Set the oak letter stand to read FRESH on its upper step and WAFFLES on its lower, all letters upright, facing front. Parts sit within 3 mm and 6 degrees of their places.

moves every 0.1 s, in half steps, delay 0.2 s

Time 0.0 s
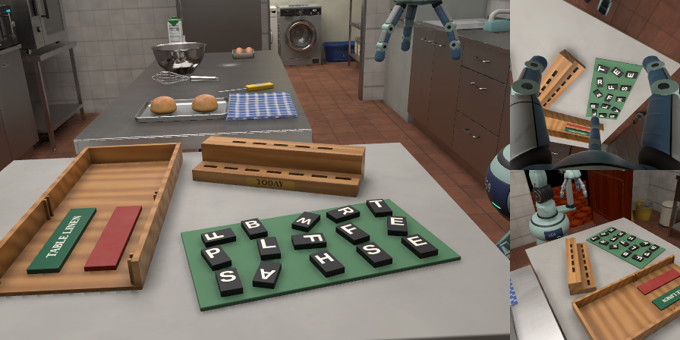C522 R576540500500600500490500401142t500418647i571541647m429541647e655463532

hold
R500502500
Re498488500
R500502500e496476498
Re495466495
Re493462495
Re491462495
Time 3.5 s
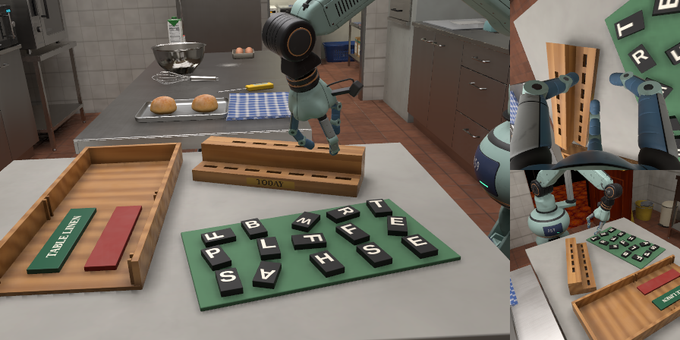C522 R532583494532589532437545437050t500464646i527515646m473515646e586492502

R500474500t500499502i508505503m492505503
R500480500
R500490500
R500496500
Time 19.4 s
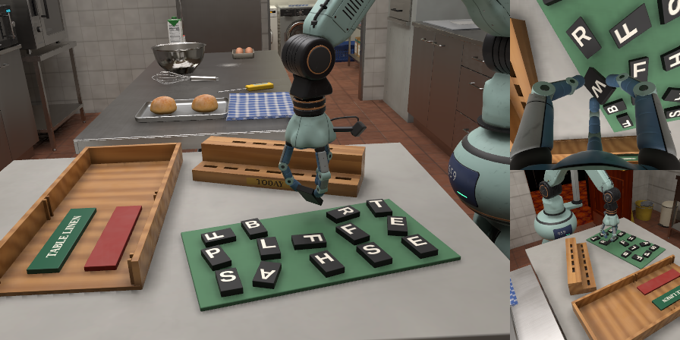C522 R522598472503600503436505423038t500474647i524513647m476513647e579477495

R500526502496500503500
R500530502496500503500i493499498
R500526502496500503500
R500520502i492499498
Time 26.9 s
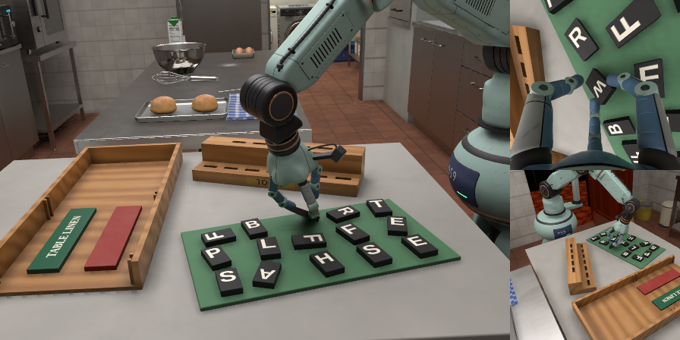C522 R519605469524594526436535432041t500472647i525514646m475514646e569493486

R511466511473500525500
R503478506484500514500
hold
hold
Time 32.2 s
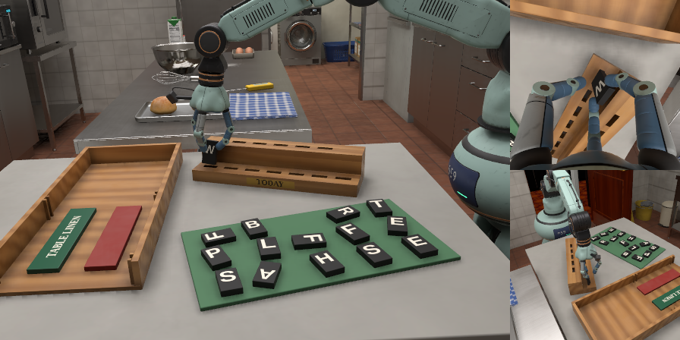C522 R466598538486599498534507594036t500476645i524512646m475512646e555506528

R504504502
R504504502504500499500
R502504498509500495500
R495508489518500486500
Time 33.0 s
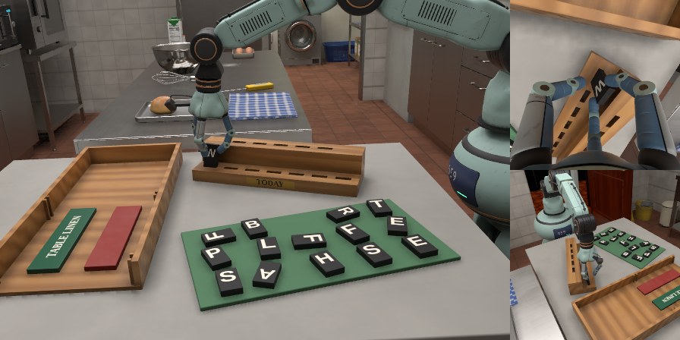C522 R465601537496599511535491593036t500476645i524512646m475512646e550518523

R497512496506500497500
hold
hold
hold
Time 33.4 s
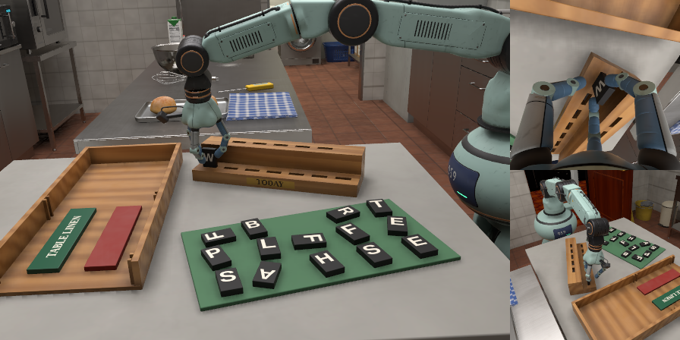C522 R464603536502598519534481592036t500476645i524512646m475512646e548527520

hold
hold
hold
R500500500
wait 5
Ri495499499
Rt500497501i498501500m503501500
Rt500494501i501503500m499503500
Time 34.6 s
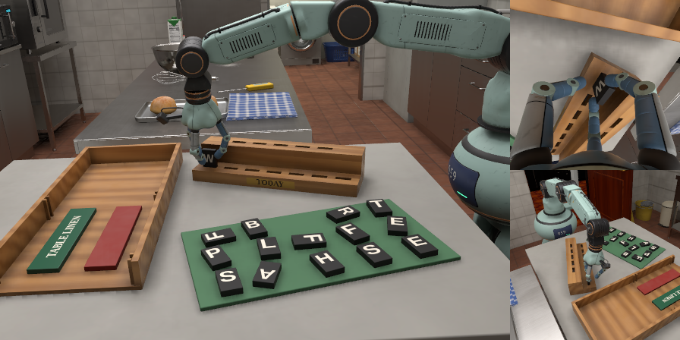C522 R464603536502598519534481592036t500476645i524512646m475512646e548526520

Rt500493501i503504500m497504500
Rt500495501i503504500
Rm498502500
Ri501501500
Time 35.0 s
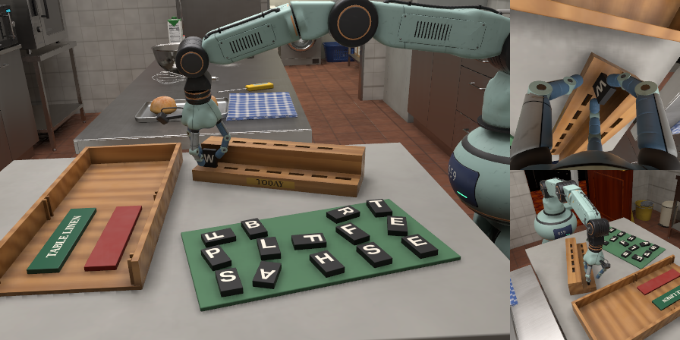C522 R464603536502598519534481592045t500469646i526515646m473515646e548526520

hold
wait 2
R500494500
R500488500
R500478500
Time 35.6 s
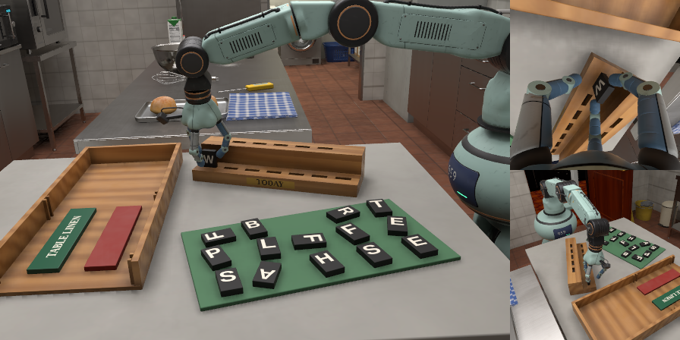C522 R464603536502598519534481592048t500469647i527516646m472516646e548526520

R502472496500496500500
R514468484498476498500
R529468465497454496500
R543476449497434494500
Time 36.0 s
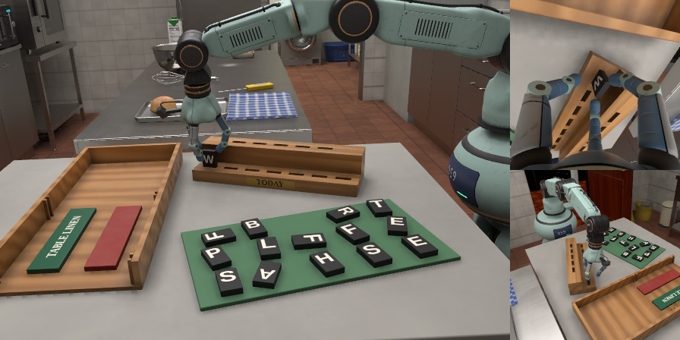C522 R464599536502598519533481592048t500469647i527516646m472516646e549523520

R550488440499420494500
R552496442499416494500
R551500444499414494500
R546504451501414494500
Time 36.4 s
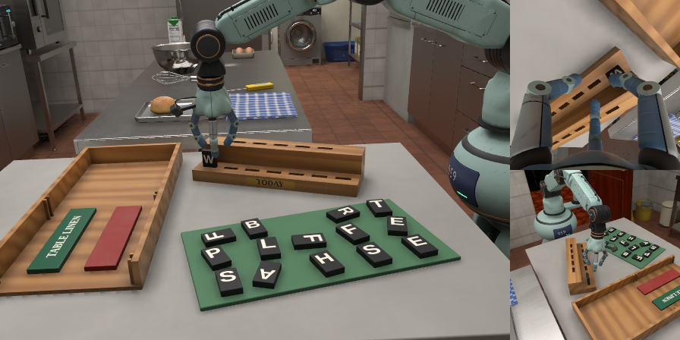C522 R474594524496598517479482596048t500469647i527516646m472516646e558499514

R544506455503414494500
R541506459505414495500
R539506459505414495500
R535506462506416497500
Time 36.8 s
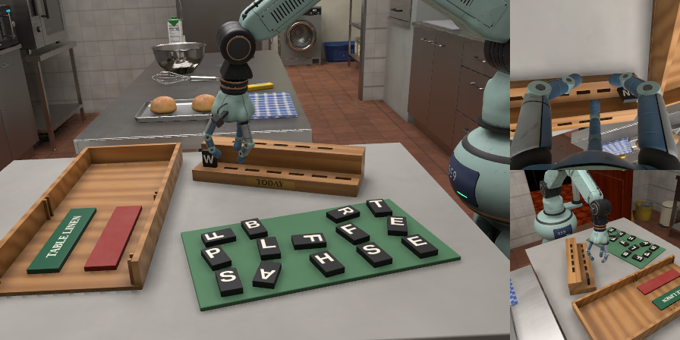C522 R482595515490598515430483569048t500469647i527516646m472516646e564490511

R535506464508414497500
R533506466508414499500
R531506466510414499500
R529506465514414500500
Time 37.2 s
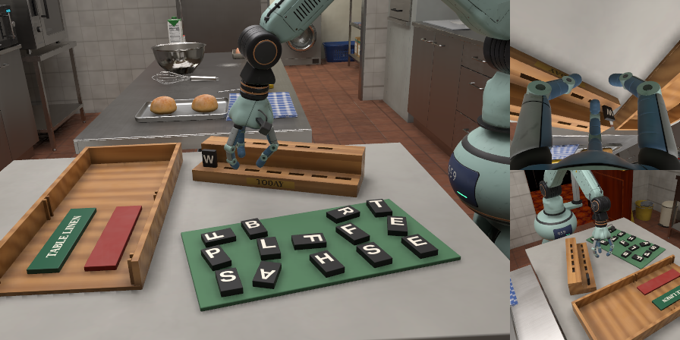C522 R490596506484598512402482511048t500469647i527516646m472516646e569483508

R527506465514414500500
R525506463516414500500
R525504463516414502500
R523504463518416502500
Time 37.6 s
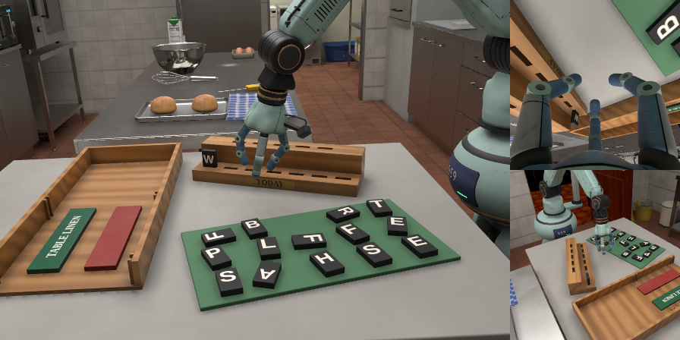C522 R497598497476597508420485441048t500469647i527516646m472516646e575478505

R521504462520418504500
R521506458522416505500
R522504456522418505500
R524504453524416505500
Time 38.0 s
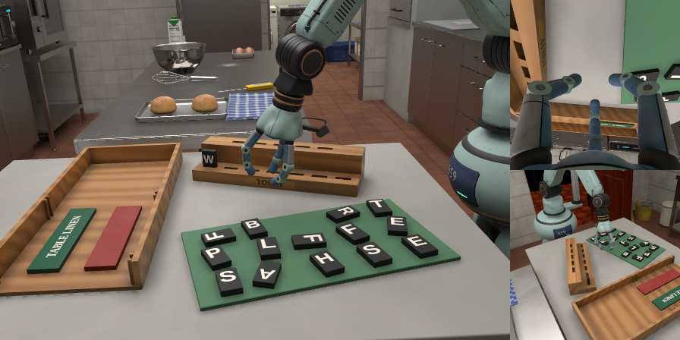C522 R502599489470595505471495404048t500469647i527516646m472516646e578476502

R524504453525418507500
R525504449527418507500
R525504445529418508500
R527504443529420508500
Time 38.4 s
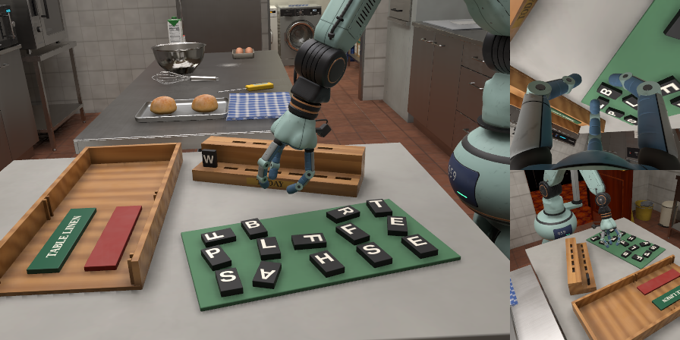C522 R506600478463593501532514406048t500469647i527516646m472516646e581474497

R530506437529420510500
R534508434531420510500
R536510434533422510500
R534512438531432510500
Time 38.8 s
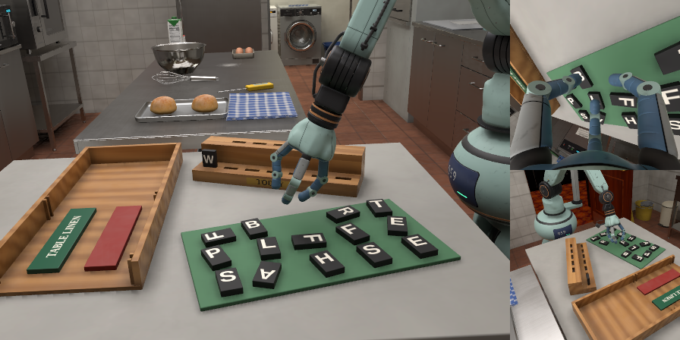C522 R512601465457590498577535447048t500469647i527516646m472516646e584474491

R531516443525444509500
R524520457519456506500
R515522474514470504500
R508516487506484503500
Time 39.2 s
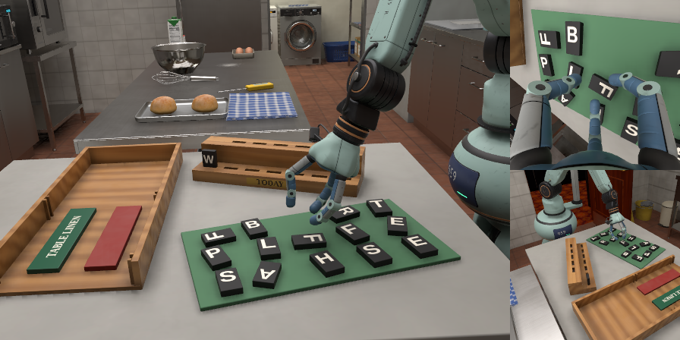C522 R520604452453588496588547497048t500469647i527516646m472516646e586476483

R502508496
R500504500500500500500
hold
hold
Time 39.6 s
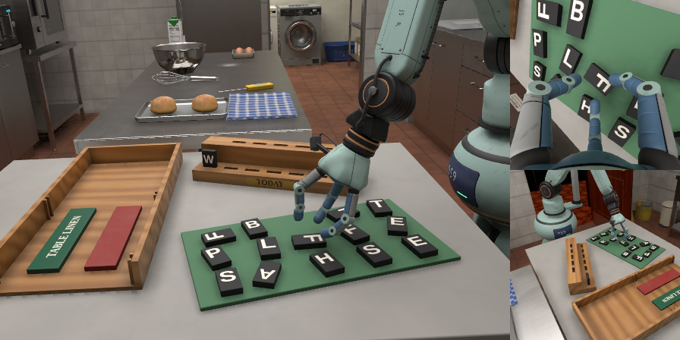C522 R521606450451587495587549509048t500469647i527516646m472516646e585477482

hold
R498510500500502500500
R498522500
R498528500
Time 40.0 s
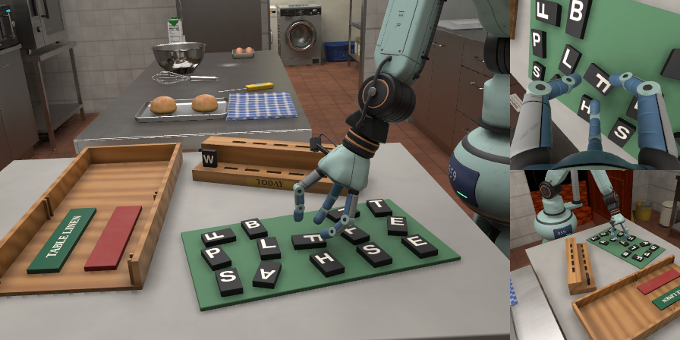C522 R521607450452587495587549508048t500469647i527516646m472516646e585478481

R498528500
R500522500
R500512500
R500506502
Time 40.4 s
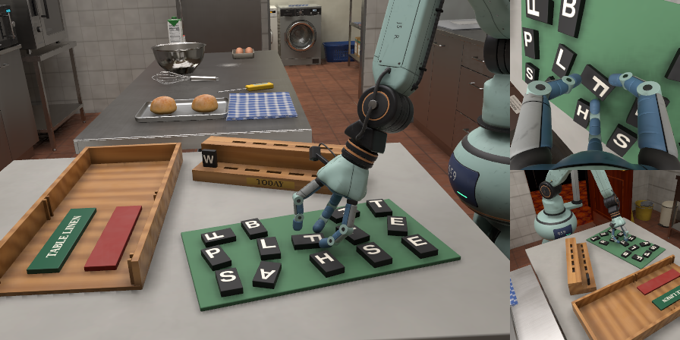C522 R521613450452587496587548508048t500469647i527516646m472516646e582482479

R500506502
Ri501501501
Rm501502501
Rt500505500i497499501m504500501
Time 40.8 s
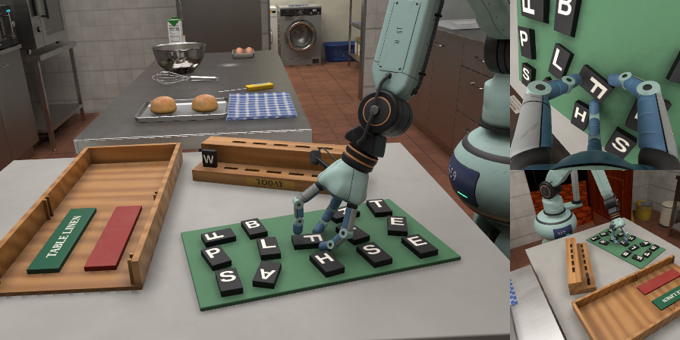C522 R521613450452587496587549508046t500469647i527514646m472514646e582482479

R498502500
R498500500m504500501
Rt500501500i499500500m502501500
hold
Ri498500500m502500500
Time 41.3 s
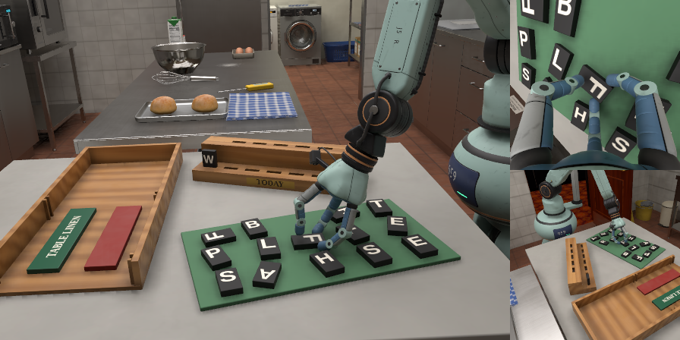C522 R521613450452587496587549508040t500473647i525513647m475513647e582482479

Ri497500500m503500500
R500498500
R500492500
R496482500500500498500i497500499m503500499
R492472499500500496500i496500499m504499499
R486468500501500490500
R480468499502502484500i496499499
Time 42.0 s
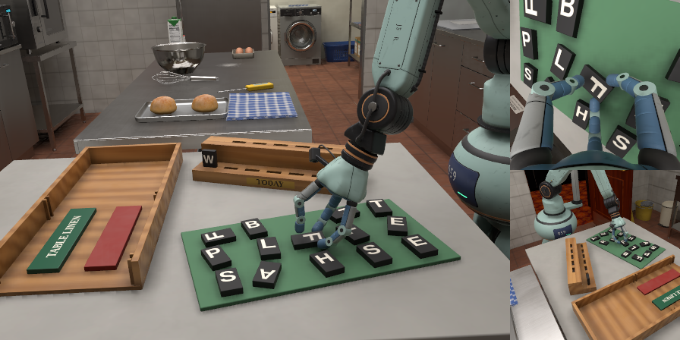C522 R520612450452588496587548508040t500473647i525514647m475514647e583481480

R478474499502502480500m504499499
R482480500503500476500m505499499
R488486499501498472500i495499499
R488488497502498470500
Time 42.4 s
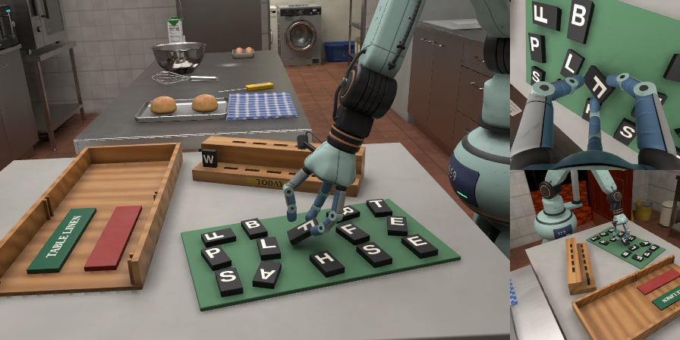C522 R516605450463593498593537507039t500473647i524514647m476514647e583479484

R488482497502500466500
R488472497503500462500m505499498
R492476497501500472500
R498490498i494499498m506499498
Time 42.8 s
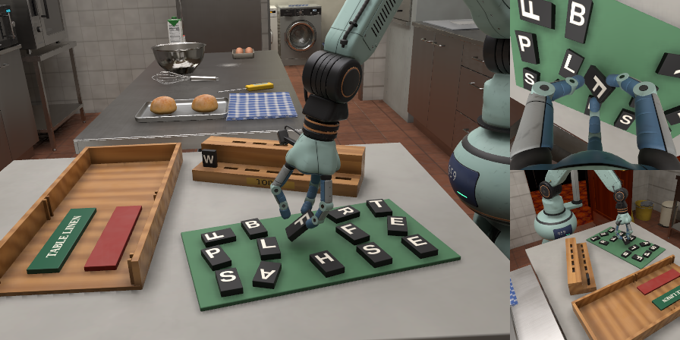C522 R514601449486599499599514508039t500473647i524514647m476513647e578482485

hold
hold
hold
R493496523500518498500t500502500i495499499m505500499
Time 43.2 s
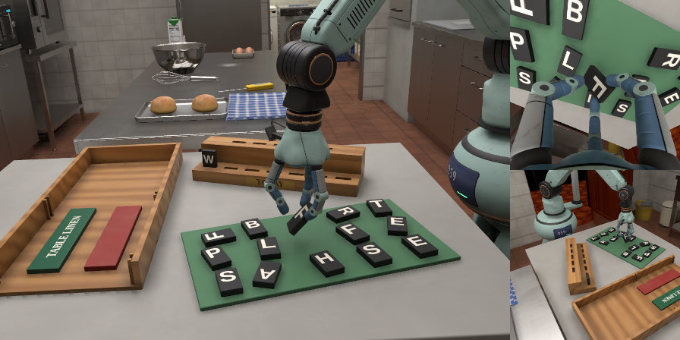C522 R514599449495600500600505508039t500473647i524514647m476513647e577484485

R486490547502538498500t500503499i495498498m505498498
R482486564502558498500t500504499i493496498m507497498
R481484574504574500500t500503499
R482486576506580501500
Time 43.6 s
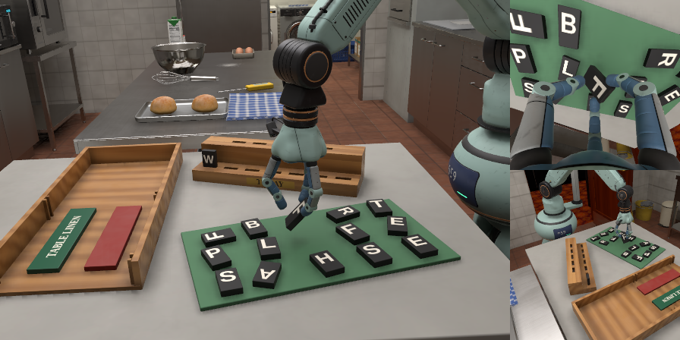C522 R512597456496600501599504489037t500475646i524513647m476513647e576482489

R484486577508586501500
R487484573508588501500i493499498
R488484567508586503500
R490486565509588505500
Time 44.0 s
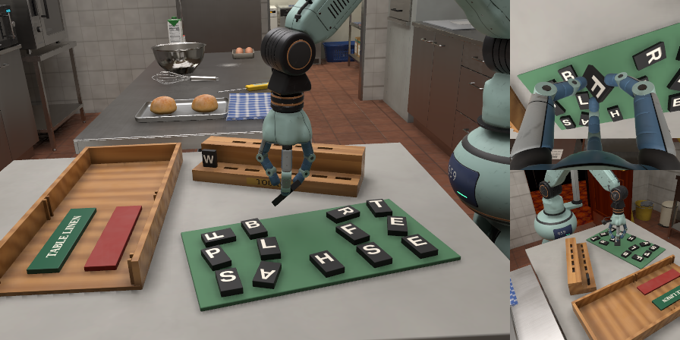C522 R508594472498600507574506433035t500478645i524511647m476512647e575481495

R491488559511586507500
R491486555511586509500
R493486554511586509500
R494488552511588511500
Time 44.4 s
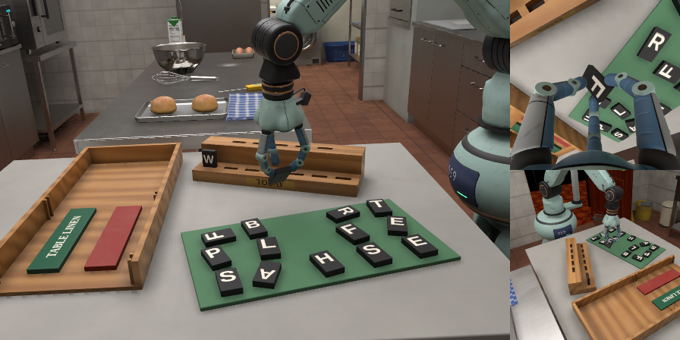C522 R506591486501599514518514403034t500478645i524511647m476512647e574480500

R494488550510588513500
R492488545512584514500
R492488545514586514500
R491490543514586516500
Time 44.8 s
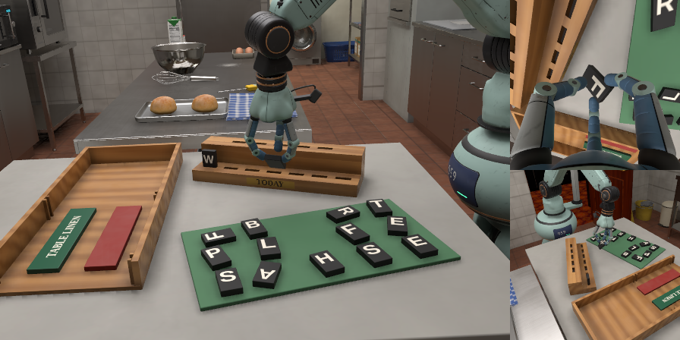C522 R505588498503598520453519414034t500478645i524511647m476512647e574480503

R489490543514584520500
R489490541514582520500
R487490541515584522500
R485492540515584522500
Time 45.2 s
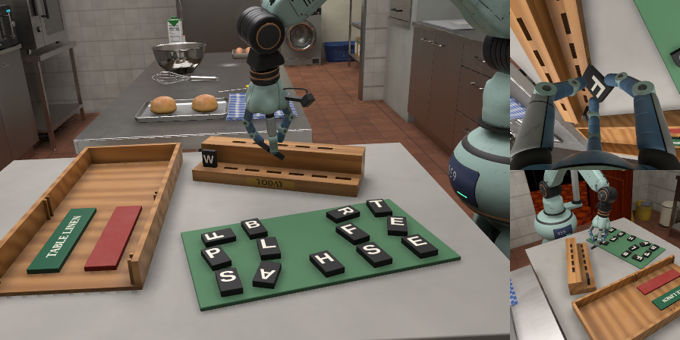C522 R503586508506596527409516461034t500478645i524511647m476512647e572481506

R483492542515584524500
R482492544517582526500
R480492546517582526500
R476492545519582529500
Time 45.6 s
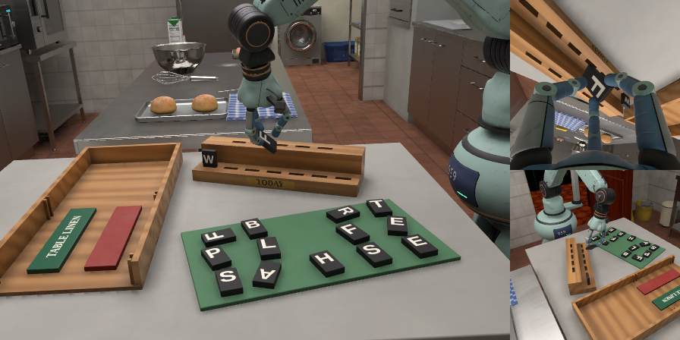C522 R500584517509594533403501524034t500478645i524511647m476512647e569483508

R476492549519580529500
R473492553518580531500
R471492557520580533500
R470492565522580535500
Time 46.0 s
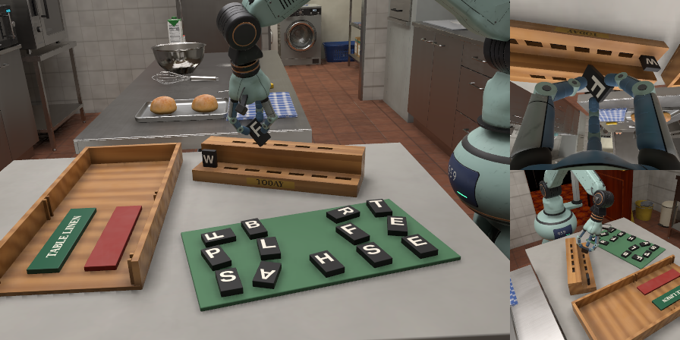C522 R495582526511592538430480569034t500478645i524511647m476512647e566487510

R469492567520576535500
R470494565518568533500
R474500559517558526500
R480508546514542520500
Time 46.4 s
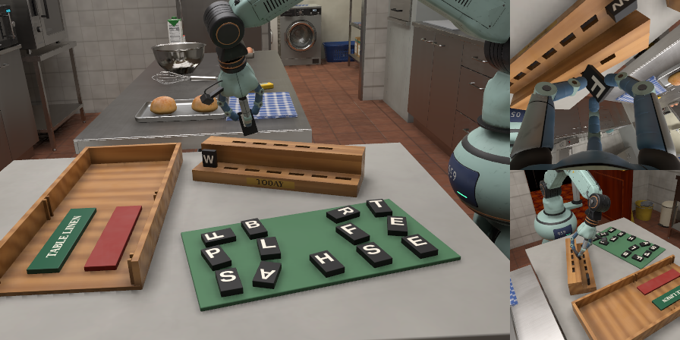C522 R488580542514588545495456590034t500478645i524511647m476512647e560495516

R486514532510530515500
R494514515505514509500
R498510504
R500506500
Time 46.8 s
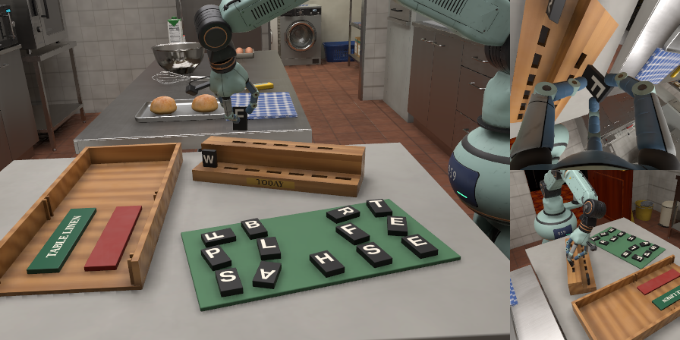C522 R484582551515587548527450582034t500478645i524511647m476512647e557501519

R500502500500500500500
R500500500
hold
hold
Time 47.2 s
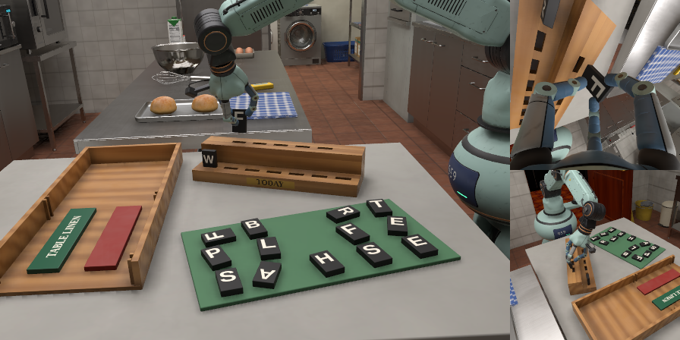C522 R484583551515587548528450582034t500478645i524511647m476512647e557501519

R500512488505502507500
R498524482510506513500
R500522488502504514500
R502514500492500513500
R503508504
